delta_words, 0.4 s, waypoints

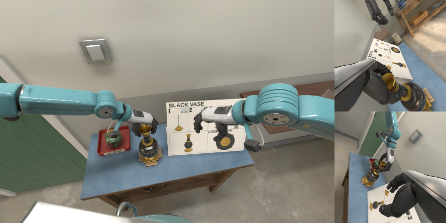R 135 410 259, 0 100 0, -78 0 63, 46, tips 15 17 124, 24 77 125, 6 78 126. L -91 520 334, 0 100 -1, -93 -1 -37, 40, tips 15 -19 125, 24 -74 125, 6 -74 125. Base. Camera 1494, 0 76 66, 100 0 0

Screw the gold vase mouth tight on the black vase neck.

R right 0 open 1t500501500i500500500m500500500 L up 1 away 1 tipaway 1 ccw 37 open 1t500500500i500500500m500500500 B500500500
